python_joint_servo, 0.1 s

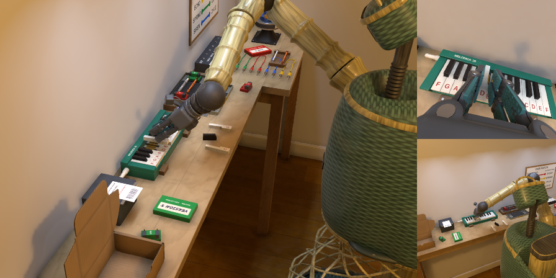R joints 124 21 65 120 65 73 106, 720 56 96, 72 -3 -69, -4 -100 0, 18. Torso joints 472. Camera 240 1367 973, 20 -82 -54, -97 -25 3
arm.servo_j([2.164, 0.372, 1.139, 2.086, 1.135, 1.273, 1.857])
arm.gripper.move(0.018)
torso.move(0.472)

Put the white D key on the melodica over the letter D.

arm.servo_j([2.162, 0.372, 1.138, 2.087, 1.132, 1.273, 1.859])
arm.gripper.move(0.011)
